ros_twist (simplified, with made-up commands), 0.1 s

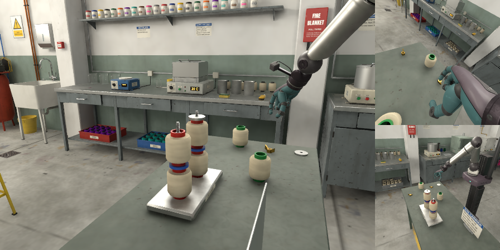R 502 -117 209, 20 16 -97, 44 -90 -6, 38, tips 15 10 115, 15 83 116, 6 43 74, -10 40 66, -22 39 60. Base. Camera 399 922 456, 40 -88 -28, -91 -41 -1

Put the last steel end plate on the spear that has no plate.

twist: {linear: {x: -0.149, y: -0.146, z: -0.110}, angular: {x: -0.06, y: -0.02, z: -0.73}}
gripper: {position: 0.038}
thumb: {thumb_x: 0.000, thumb_y: 0.000, thumb_z: 0.000}
index: {index_x: 0.000, index_y: 0.000, index_z: 0.000}
middle: {middle_x: 0.000, middle_y: 0.000, middle_z: 0.000}
ring: {ring_x: 0.000, ring_y: 0.000, ring_z: 0.000}
little: {little_x: 0.000, little_y: 0.000, little_z: 0.000}
cmd_vel: {linear: {x: 0.000, y: 0.000}, angular: {z: 0.00}}
